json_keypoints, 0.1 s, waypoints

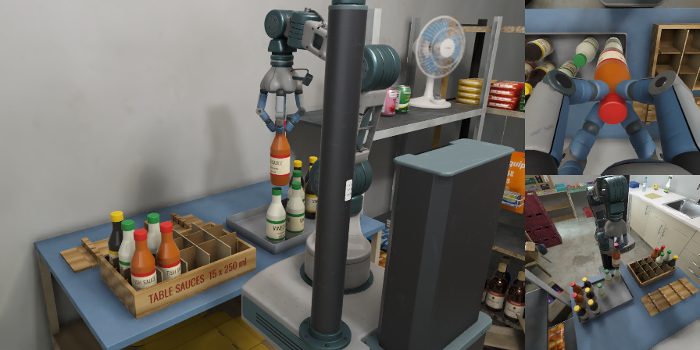R 390 -120 365, 0 -1 -100, 70 71 0, 18, tips 0 -18 155, 19 0 156, 0 19 156, -19 0 156. Base. Camera -469 641 613, 73 -60 -32, -63 -78 1
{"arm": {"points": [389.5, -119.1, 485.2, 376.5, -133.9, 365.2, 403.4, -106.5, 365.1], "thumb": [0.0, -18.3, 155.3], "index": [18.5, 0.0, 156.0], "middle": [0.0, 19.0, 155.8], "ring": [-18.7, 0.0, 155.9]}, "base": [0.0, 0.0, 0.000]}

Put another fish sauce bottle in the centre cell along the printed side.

{"arm": {"points": [383.8, -41.6, 486.8, 375.6, -50.1, 366.8, 392.3, -32.9, 366.8], "thumb": [0.0, 7.5, 138.4], "index": [-21.3, 0.0, 125.6], "middle": [0.0, -20.0, 125.3], "ring": [20.1, 0.0, 125.6]}, "base": [0.1, 0.0, 0.000]}
